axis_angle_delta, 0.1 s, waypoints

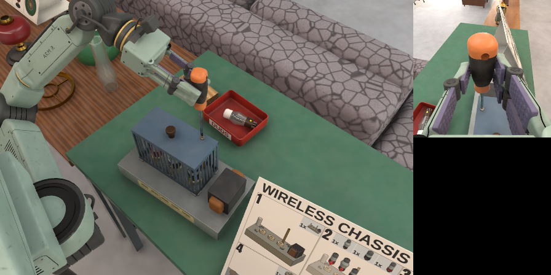R 569 56 344, 40 -83 -40, -90 -44 0, 32. Base. Camera 324 -357 833, 32 49 -81, 83 -56 -2

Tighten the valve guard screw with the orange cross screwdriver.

position: 0.0 0.1 0.0; gripper: 0.0
base: 0.0 0.0 0.0
